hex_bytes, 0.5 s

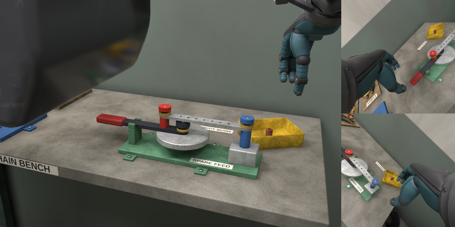R 227 187 627, 0 100 0, 4 0 100, 59, tips 15 10 124, 21 84 125, 4 84 125, -13 84 122. L -164 187 764, -1 100 0, -60 -1 -80, 60, tips 15 -9 124, 21 -84 125, 4 -84 126, -13 -85 122. Base. Camera 383, 0 38 93, 100 -1 0

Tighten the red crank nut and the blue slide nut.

done
